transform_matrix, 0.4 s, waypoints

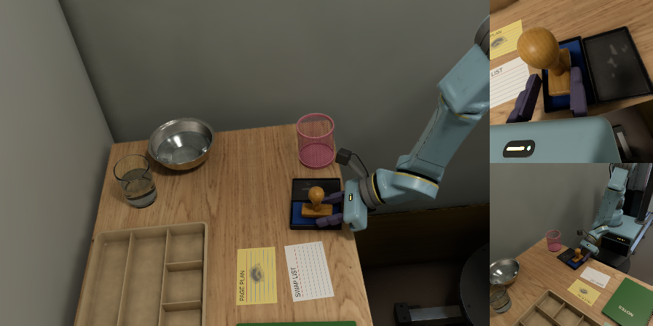R 594 36 791, 88 -18 -44, -21 -98 -2, 43. Camera 685 770 1659, 5 -71 -70, -99 4 -12
matrix: 0.430 -0.209 0.878 0.594 -0.107 -0.978 -0.180 0.036 0.896 -0.017 -0.443 0.791; gripper: 0.043

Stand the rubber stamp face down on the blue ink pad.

matrix: 0.429 -0.209 0.879 0.588 -0.107 -0.978 -0.181 0.034 0.897 -0.016 -0.442 0.797
